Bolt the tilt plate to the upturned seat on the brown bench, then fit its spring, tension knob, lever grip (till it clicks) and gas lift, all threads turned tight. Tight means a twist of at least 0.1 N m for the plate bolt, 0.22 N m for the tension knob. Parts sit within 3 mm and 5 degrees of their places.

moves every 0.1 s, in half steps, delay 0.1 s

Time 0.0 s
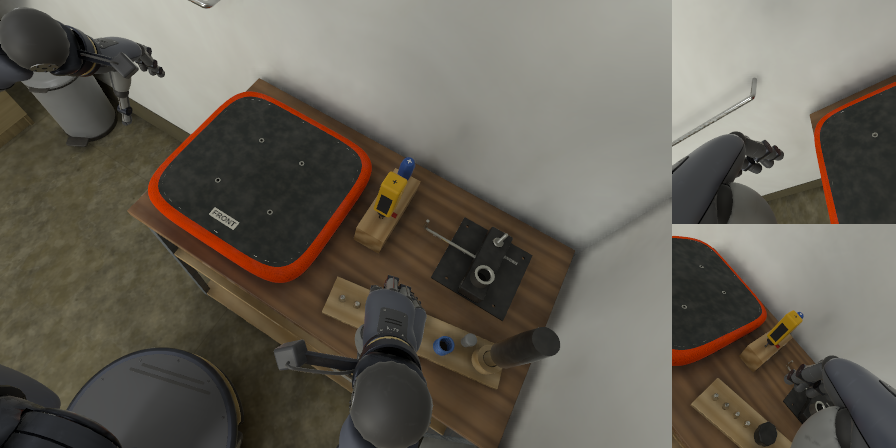C564 R521651275500600500527500596096t515488623i521606624m504606625r487607622l472604602e502661200 L421650378500600500473500404096t515512623i521394624m504394625r487393622l472396602e339631345

hold
R500496500 L500496500
R500486500e500486500 L500486500e500486500
R500472500e498472500 L500472500e500472500
R498462500e498462500 L498462500e500462500
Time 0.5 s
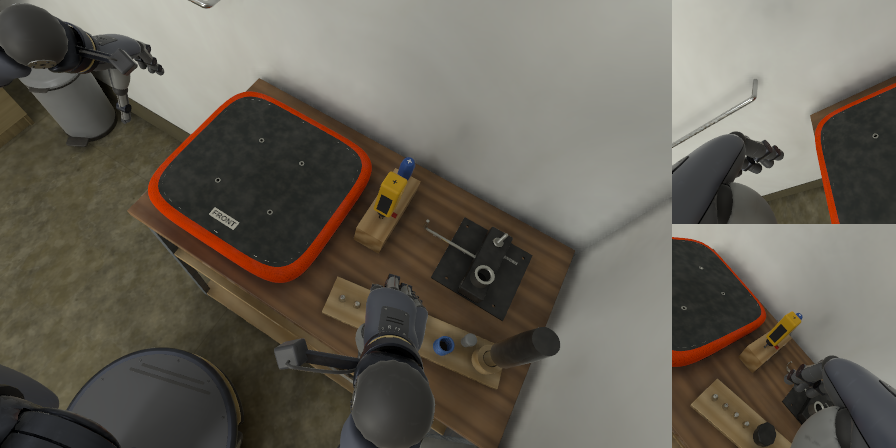C564 R521648275500600500527500596096t515488623i521606624m504606625r487607622l472604602e502658200 L421646378500600500473500404096t515512623i521394624m504394625r487393622l472396602e340627345

R498454498e502456500 L498454498e500456500
R500446500e506452502 L498446500e502452500
R500448500e504452504 L500448500e502454500
R500456500e500456500 L502456500e500456500
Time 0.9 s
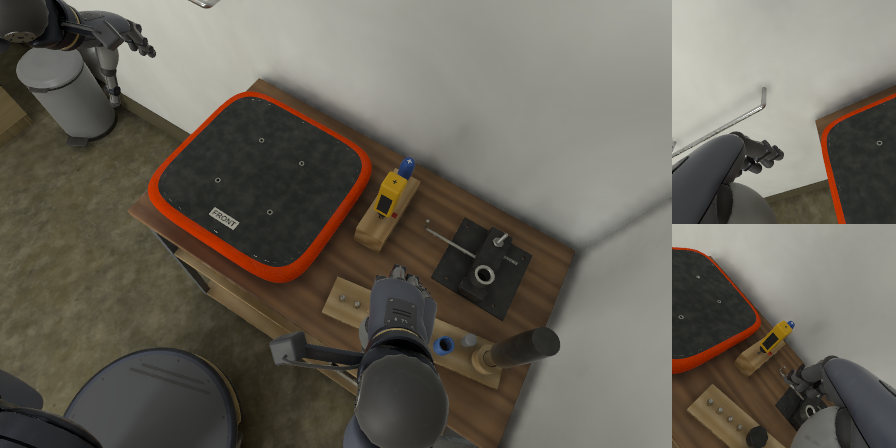C564 R521637275500600500527500596096t515488623i521606624m504606625r487607622l472604602e503647201 L421635378500600500473500404096t515512623i521394624m504394625r487393622l472396602e340617345

R500458500e500458498 L500458500e500456500
R500462500e498460498 L498462500e498460500
R498460500e498460500 L498460500e500460500
R498456500e500458500 L500458500e500458500
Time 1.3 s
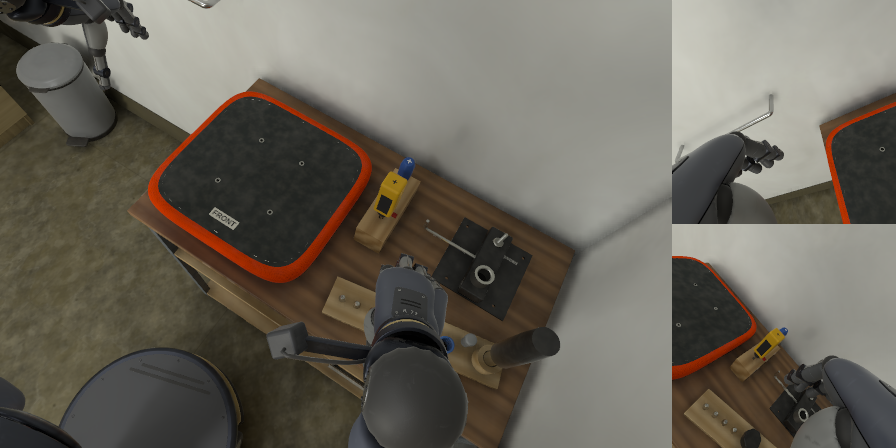C564 R521629275500600500527500596096t515488623i521606624m504606625r487607622l472604602e503640201 L421627378500600500473500404096t515512623i521394624m504394625r487393622l472396602e340610345

R500456500e500458500 L500456500e500456500
R500458500e500458500 L500456498e500456500
R500458500e500458500 L500458498e500458500
R500462498e498460498 L500462500e500460500
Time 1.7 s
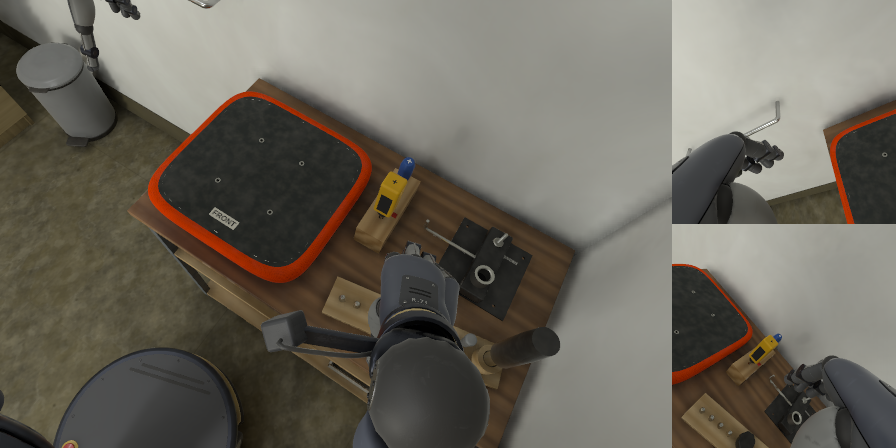C564 R521619275500600500527500596096t515488623i521606624m504606625r487607622l472604602e503631201 L421617377500600500473500404096t515512623i521394624m504394625r487393622l472396602e340601345

R500470498e494466496 L500470500e498466500
R498482500e494478496 L498482500e498478500
hold
hold
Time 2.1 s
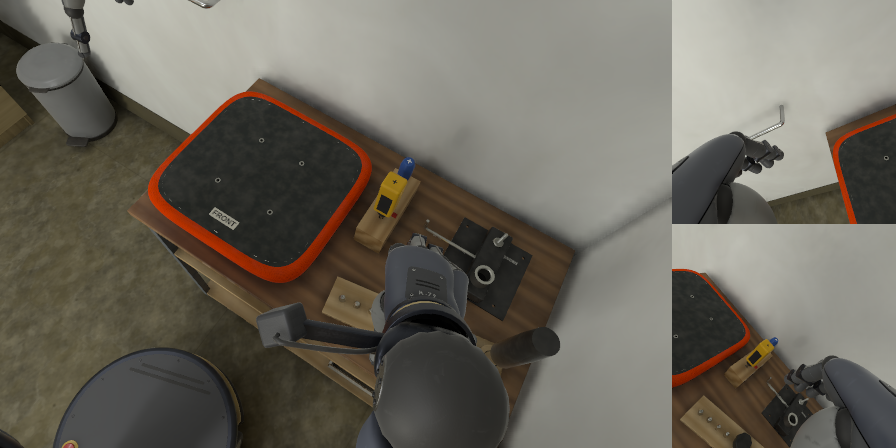C564 R521614275500600500527500596096t515488623i521606624m504606625r487607622l472604602e502624200 L421612377500600500473500404096t515512623i521394624m504394625r487393622l472396602e339593345

hold
hold
L500498500
hold
L498504498498504500500
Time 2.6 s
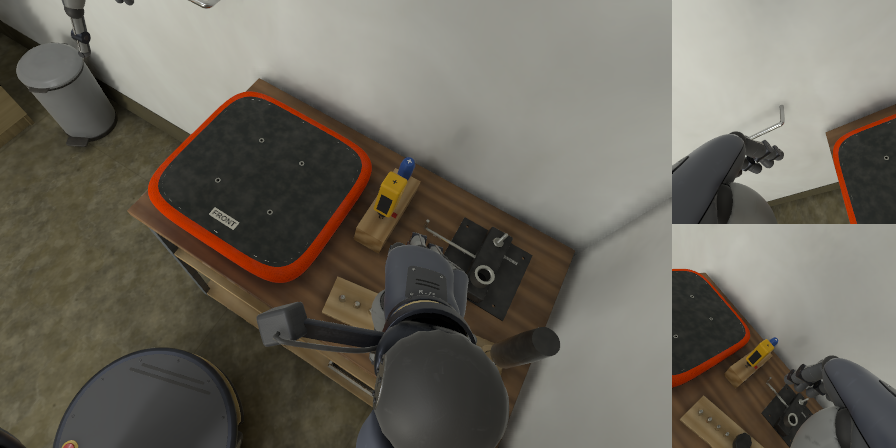C564 R521614275500600500527500596096t515488623i521606624m504606625r487607622l472604602e502624200 L421612378500600500473500404096t515512623i521394624m504394625r487393622l472396602e339593345

L496516494496508500500
L489528489492514498500e482534497
L483538483490522499500e474552493
L477548479488526497500e467562490
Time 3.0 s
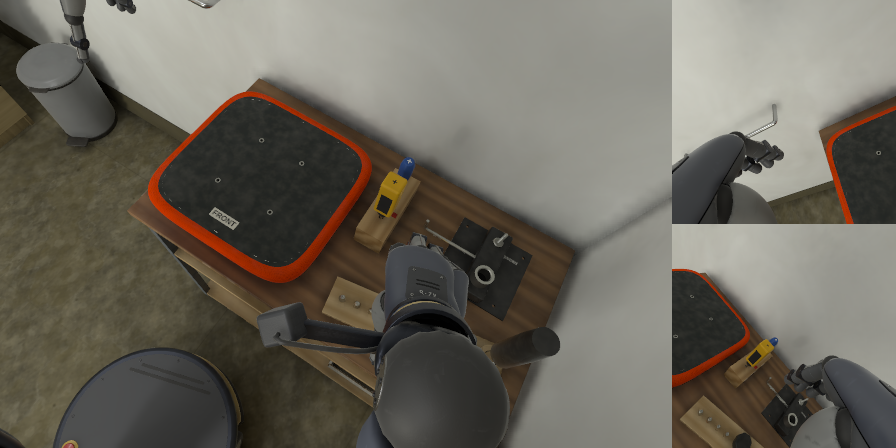C564 R521614275500600500527500596096t515488623i521606624m504606625r487607622l472604602e502624200 L420616376500600497467497406096t515512623i521394624m504394625r487393622l472396602e337597344

L471556476488530495500e461566486
L464560470490534495500e451574479
L458560466492538492500e446580471
L452560465493538490500e442582461
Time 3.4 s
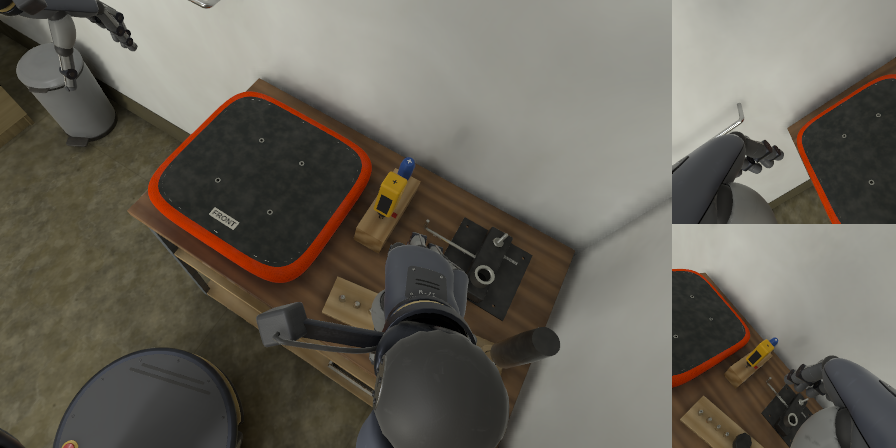C564 R521614275500600500527500596096t515488623i521606624m504606625r487607622l472604602e502624200 L413629369502599487443490418096t515512623i521394624m504394625r487393622l472396602e325616339

L444560465497536490500e437582451
L438558463501536490500e433574446
L436552461503534490500e431568440
L434546462507532490500e432558436
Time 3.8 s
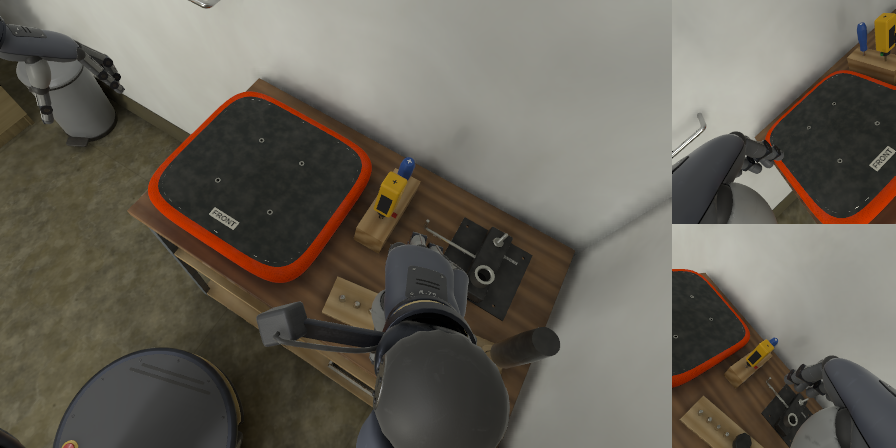C564 R521614275500600500527500596096t515488623i521606624m504606625r487607622l472604602e502624200 L402641362505599485424494435096t515512623i521394624m504394625r487393622l472396602e315629331

L436542461512530491500e434548434
L438534463514526495500e440538435
L444528465514524497500e447528439
L450524469514522497500e451520447
